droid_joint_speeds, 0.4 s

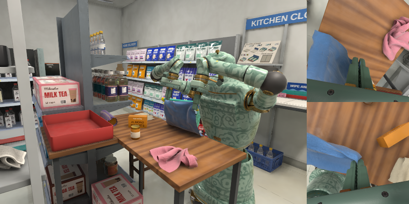R joints 135 29 -81 106 -123 126 -1, 534 -97 174, 26 -1 -97, 56 -81 15, 2. L joints 139 33 -85 107 145 -121 42, 538 121 176, 26 1 -97, 93 26 25, 2. Torso joints 107. Base. Camera 1198 715 374, -56 -80 -20, -82 57 2

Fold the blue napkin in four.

[-0.13, -0.09, -0.10, -0.34, -0.06, -0.10, -0.22, 0.99, -0.23, -0.10, 0.01, -0.33, -0.18, 0.00, -0.24, 0.98, -0.005, 0.000, 0.000, 0.000]
